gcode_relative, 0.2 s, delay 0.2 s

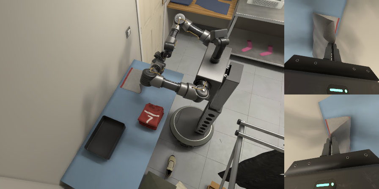R 579 -102 246, 66 8 -75, -75 -1 -66, 5. L 576 110 246, 66 -6 -75, 75 1 66, 4. Base. Camera 97 987 1573, 27 -44 -85, -90 -43 -6

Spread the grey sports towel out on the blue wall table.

T1 G91 G1 X-21.0 Y-0.5 Z-21.2 A0.4 B1.4 C0.4 S7.1
T2 G91 G1 X-20.5 Y-0.1 Z-21.4 A-0.6 B1.5 C-0.4 S0.0
